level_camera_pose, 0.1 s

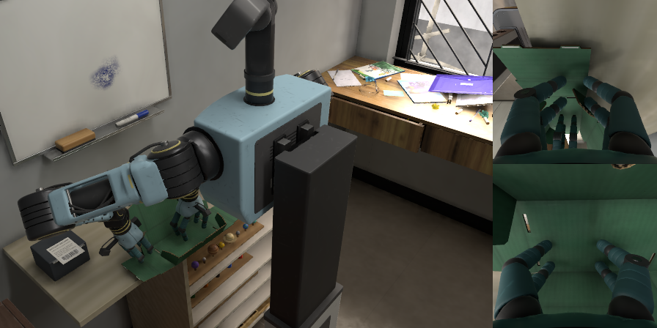R -185 997 1139, -3 100 3, -67 0 -75, 63, tips 18 -40 132, 19 39 131, -19 40 131, -19 -40 131. L -322 980 1014, 22 95 24, -75 0 66, 23, tips 19 20 131, 19 -20 131, -19 -20 131, -19 22 132. Base. Camera 1865, 0 55 84, 100 0 0
R454749535497600503433500425063t500500500i500500500m500500500r500500500 L419745504522595524425500566023t500500500i500500500m500500500r500500500 B500500500

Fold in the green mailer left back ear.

R454751535496600503434500425070t499499501i500506500 L426743505522595524425500567023i500499501r500497499
